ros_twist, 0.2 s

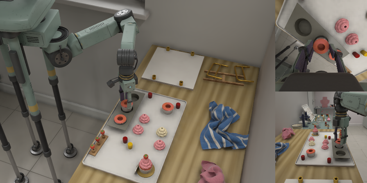R 586 -165 896, 0 0 -100, 48 -87 0, 50. Camera 783 -1217 1940, -10 73 -68, 99 14 0

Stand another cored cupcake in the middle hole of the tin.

twist: {linear: {x: 0.000, y: -0.001, z: -0.053}, angular: {x: 0.00, y: 0.00, z: 0.00}}
gripper: {position: 0.050}
